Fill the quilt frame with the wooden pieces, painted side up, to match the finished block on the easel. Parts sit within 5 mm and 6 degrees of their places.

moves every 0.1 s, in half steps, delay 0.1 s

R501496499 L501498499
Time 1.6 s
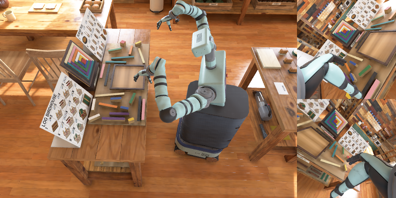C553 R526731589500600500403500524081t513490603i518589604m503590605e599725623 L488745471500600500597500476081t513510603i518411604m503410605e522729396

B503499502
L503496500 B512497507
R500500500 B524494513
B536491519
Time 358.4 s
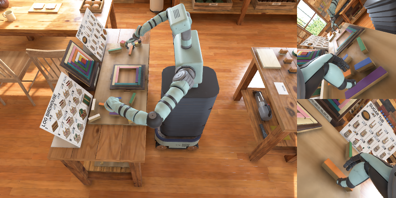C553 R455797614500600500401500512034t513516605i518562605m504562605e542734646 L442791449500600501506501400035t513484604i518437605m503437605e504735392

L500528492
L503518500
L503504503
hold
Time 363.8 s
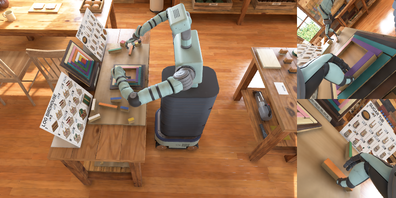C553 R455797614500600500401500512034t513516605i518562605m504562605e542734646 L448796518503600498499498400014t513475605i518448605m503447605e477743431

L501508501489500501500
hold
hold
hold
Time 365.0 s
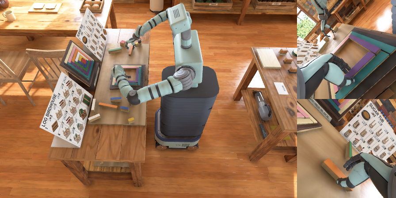C553 R455797614500600500401500512034t513516605i518562605m504562605e542734646 L448797518503600491499491400022t512478605i518445606m503444605e476742434

L490466475501502501500t500505500
L478468447503506500500
L462480417503510500500
L451492396506512500500
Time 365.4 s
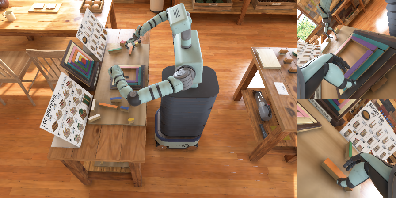C553 R455797614500600500401500512034t513516605i518562605m504562605e542734646 L444791510502600492495492400034t512484605i518438606m503437605e477739430

L448496388506512500500
L448498388504512501500e514500470
L448498388504512501500e509498481
L448498391504512501500e504502493
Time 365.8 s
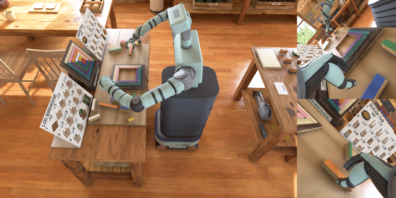C553 R455797614500600500401500512034t513516605i518562605m504562605e542734646 L431791486501600496486497401035t512484605i518438606m503437605e481739420

L451506396504512501500e497506506
L456516406503510503500e490510520
L473524438500506503500e490510523
L490526472499504501500
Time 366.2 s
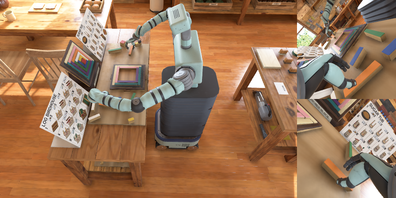C553 R455797614500600500401500512034t513516605i518562605m504562605e542734646 L420793465500600501478501402035t512484605i518438606m503437605e481741420

L500516492
L503504500
hold
hold
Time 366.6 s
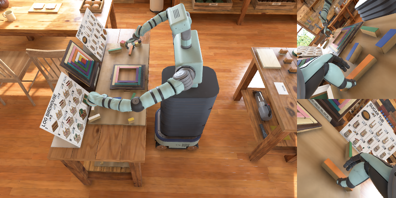C553 R455797614500600500401500512034t513516605i518562605m504562605e542734646 L419797463500600500477500403035t512484605i518438606m503437605e480742422

L501514501t500495500i500504500m500503500
L501530501500498500500t500493500i500506500m500505500
L501520501t500493500i500506500m500505500
L503504500t500494500i500507500m500506500
